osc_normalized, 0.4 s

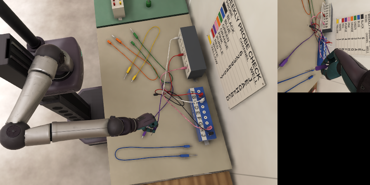R 465 -333 163, 46 -45 -77, 70 72 0, 0, tips 9 36 123, 16 57 125, 7 45 63, -10 43 56, -22 42 51. Base. Camera 422 -490 1168, 0 33 -94, 99 -14 -5

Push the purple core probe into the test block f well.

[0.000, 0.000, 0.000, 0.000, 0.000, 0.000, 1.00, 0.000, 0.000, 0.000, 0.000, 0.000, 0.000, 0.000, 0.000, 0.000, 0.000, 0.000, 0.000, 0.000, 0.000, 0.000, 0.000, 0.000, 0.000]
